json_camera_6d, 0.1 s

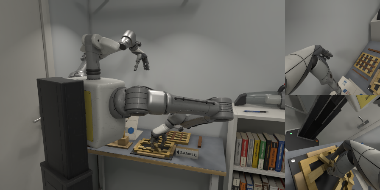R 91 318 1247, -8 92 38, -98 1 -22, 16, tips 15 28 134, 17 73 135, 7 47 80, -11 44 71. L -4 -182 1405, 0 98 20, -65 15 -74, 104, tips 9 10 133, 25 -112 135, 6 -113 135, -11 -113 131. Base. Camera 602, -1 -98 -20
{"right": {"position": [0.091, 0.318, 1.247], "rotation": [0.207, 0.388, -0.898, -0.975, 0.011, -0.220], "gripper": 0.016, "thumb": [0.015, 0.028, 0.134], "index": [0.017, 0.073, 0.135], "middle": [0.007, 0.047, 0.080], "ring": [-0.011, 0.044, 0.071]}, "left": {"position": [-0.004, -0.182, 1.405], "rotation": [0.760, 0.127, -0.637, -0.650, 0.153, -0.744], "gripper": 0.104, "thumb": [0.009, 0.010, 0.133], "index": [0.025, -0.112, 0.135], "middle": [0.006, -0.113, 0.135], "ring": [-0.011, -0.113, 0.131]}, "base": [0.000, 0.000, 0.000]}

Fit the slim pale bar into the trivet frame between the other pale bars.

{"right": {"position": [0.086, 0.312, 1.272], "rotation": [0.220, 0.249, -0.943, -0.975, 0.016, -0.223], "gripper": 0.016, "thumb": [0.015, 0.028, 0.134], "index": [0.016, 0.073, 0.135], "middle": [0.006, 0.047, 0.080], "ring": [-0.011, 0.044, 0.071]}, "left": {"position": [-0.004, -0.182, 1.405], "rotation": [0.760, 0.127, -0.638, -0.650, 0.152, -0.744], "gripper": 0.104, "thumb": [0.009, 0.010, 0.133], "index": [0.025, -0.112, 0.135], "middle": [0.006, -0.113, 0.135], "ring": [-0.011, -0.113, 0.131]}, "base": [0.000, 0.000, 0.000]}
